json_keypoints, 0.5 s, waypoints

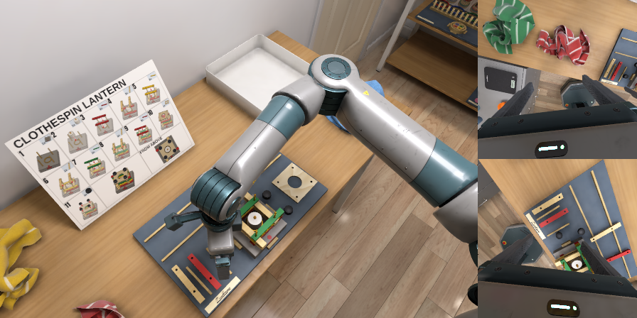R 562 -140 132, -1 -1 -100, 48 -88 0, 125. L 678 245 303, 0 0 -100, 0 -100 0, 128. Base. Camera 444 99 898, 18 -52 -83, -93 -37 3
{"right": {"points": [562.8, -139.7, 252.1, 526.9, -76.7, 132.1, 596.2, -203.9, 132.0]}, "left": {"points": [678.3, 244.9, 423.4, 678.2, 171.0, 303.3, 677.9, 319.0, 303.5]}, "base": [0.0, 0.0, 0.000]}

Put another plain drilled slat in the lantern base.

{"right": {"points": [618.4, -54.7, 177.1, 552.9, -23.8, 57.1, 684.4, -84.7, 57.1]}, "left": {"points": [678.1, 246.1, 423.4, 677.9, 172.0, 303.4, 677.7, 320.0, 303.4]}}
